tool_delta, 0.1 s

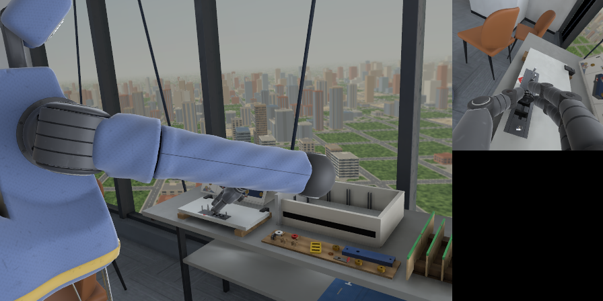R -89 598 1474, -58 64 51, 44 -28 85, 11, tips 0 -18 176, 15 9 176, -15 21 178. Base. Camera 684, -2 23 97, 100 8 0

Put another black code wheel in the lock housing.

R498500501500500500489t500506498i500500500m500488496
